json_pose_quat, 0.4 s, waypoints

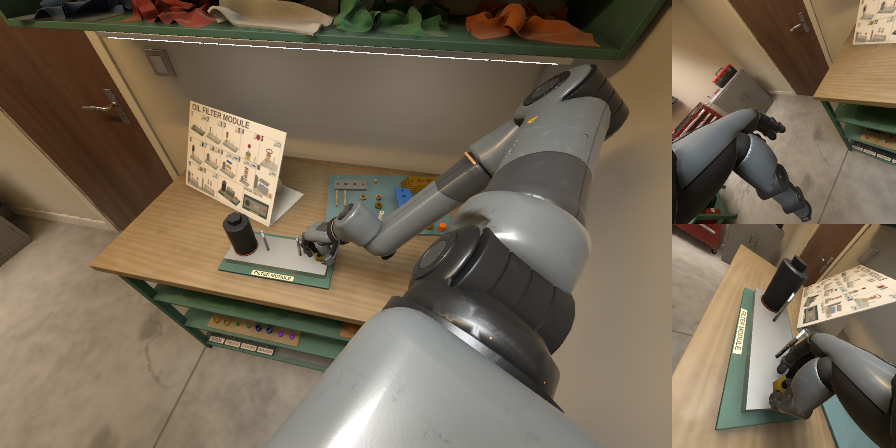R 407 -322 50, 1 1 -100, 100 4 1, 29, tips 18 25 123, 26 70 125, 6 70 125, -13 40 66. L 541 274 255, 0 0 -100, -100 0 0, 96, tips 17 13 122, 29 -106 123, 6 -107 125, -18 -107 121. Base. Head -48 48. Camera 102 -56 625, 45 -50 -74, -74 -67 0
{"right": {"position": [0.407, -0.322, 0.050], "rotation": [0.000, -0.691, -0.723, -0.004], "gripper": 0.029, "thumb": [0.018, 0.025, 0.123], "index": [0.026, 0.070, 0.125], "middle": [0.006, 0.070, 0.125], "ring": [-0.013, 0.040, 0.066]}, "left": {"position": [0.541, 0.274, 0.255], "rotation": [0.001, 0.707, -0.707, 0.001], "gripper": 0.096, "thumb": [0.017, 0.013, 0.122], "index": [0.029, -0.106, 0.123], "middle": [0.006, -0.107, 0.125], "ring": [-0.018, -0.107, 0.121]}, "base": [0.000, 0.000, 0.000], "head": [-0.839, 0.839]}

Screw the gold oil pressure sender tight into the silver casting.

{"right": {"position": [0.406, -0.325, 0.045], "rotation": [0.002, -0.709, -0.705, -0.004], "gripper": 0.003, "thumb": [0.021, 0.061, 0.109], "index": [0.024, 0.050, 0.119], "middle": [0.006, 0.051, 0.117], "ring": [-0.013, 0.040, 0.063]}, "left": {"position": [0.542, 0.272, 0.255], "rotation": [0.000, 0.707, -0.707, 0.000]}, "base": [0.000, 0.000, -0.001]}
